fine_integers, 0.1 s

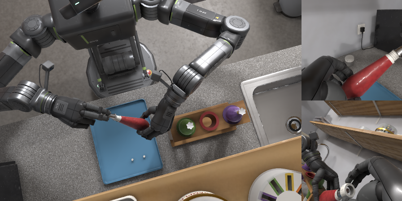R 447 -33 1211, 35 67 -65, 42 51 75, 22, tips 15 27 124, 24 64 125, 6 64 126, -10 43 56, -22 42 51. L 499 69 1111, -3 -65 -76, -92 32 -24, 30, tips 14 -26 124, 21 -73 125, 4 -70 125, -12 -60 124, -27 -60 109. Base. Camera 563 91 1913, -17 4 -99, 26 97 -1
44674,-3290,121142,8227,26063,12331,2203,1531,2727,12391,2373,6444,12540,635,6417,12578,-1004,4293,5592,-2187,4170,5066,49855,6914,111100,14274,-21983,7908,3045,1390,-2582,12357,2088,-7277,12535,386,-6977,12541,-1248,-6026,12409,-2731,-5984,10909,0,0,0

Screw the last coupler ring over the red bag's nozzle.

45503,-1770,119712,8171,26009,12312,715,1594,3959,12069,2286,5850,12390,617,5733,12344,-1016,4317,5576,-2150,4171,5063,49848,6920,111147,14262,-21952,7911,1533,1811,-6355,10757,2027,-5414,12015,440,-5638,12046,-1199,-5486,12175,-2725,-5979,10911,5,3,-3
